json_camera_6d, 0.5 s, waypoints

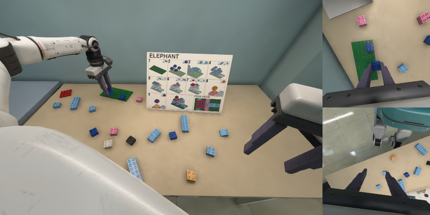R 244 111 266, 0 69 73, -87 -37 34, 70. L -314 -99 700, 0 69 72, -28 69 -66, 30. Base. Head 30 47. Camera 503, 0 -69 -73
{"right": {"position": [0.244, 0.111, 0.266], "rotation": [-0.501, 0.629, -0.594, -0.865, -0.365, 0.343], "gripper": 0.070}, "left": {"position": [-0.314, -0.099, 0.700], "rotation": [0.959, 0.203, -0.197, -0.283, 0.693, -0.664], "gripper": 0.030}, "base": [0.000, 0.000, 0.000], "head": [0.524, 0.813]}

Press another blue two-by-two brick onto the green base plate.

{"right": {"position": [0.244, 0.111, 0.266], "rotation": [-0.501, 0.628, -0.595, -0.865, -0.365, 0.343], "gripper": 0.070}, "left": {"position": [-0.304, -0.100, 0.722], "rotation": [0.954, 0.218, -0.207, -0.300, 0.694, -0.654], "gripper": 0.000}, "base": [0.000, 0.000, 0.000], "head": [0.524, 0.813]}
